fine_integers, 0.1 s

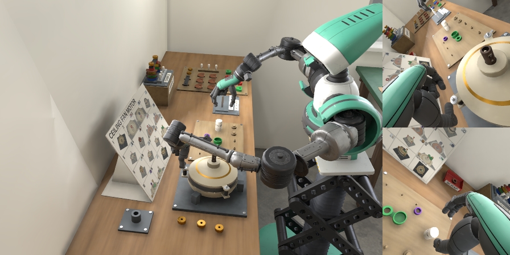R 442 -209 150, 0 1 -100, 100 1 0, 51, tips 15 14 124, 23 80 125, 6 80 125, -10 40 66, -22 39 60. L 570 183 103, 0 -2 -100, 6 100 -2, 16, tips 18 -25 107, 17 -68 108, 6 -44 74, -10 -40 66, -22 -39 59. Base. Camera 455 1283 926, 7 -85 -52, -99 -10 3
44235,-20873,15048,-22102,-22271,-79,5144,1478,1355,12437,2328,7997,12547,636,8002,12532,-991,3977,6610,-2174,3906,5955,56957,18322,10283,-878,-31375,368,1558,1751,-2529,10670,1746,-6822,10790,644,-4352,7377,-1010,-4021,6610,-2164,-3898,5928,0,0,0

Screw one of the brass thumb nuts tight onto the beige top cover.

44232,-20887,15079,-22103,-22272,-80,5125,1484,1412,12437,2325,7956,12548,630,7933,12538,-993,3980,6581,-2156,3908,5908,56740,21323,12696,-16,-31363,204,1600,1746,-2531,10669,1743,-6827,10785,645,-4353,7388,-1016,-3990,6574,-2141,-3900,5941,3,-8,-2
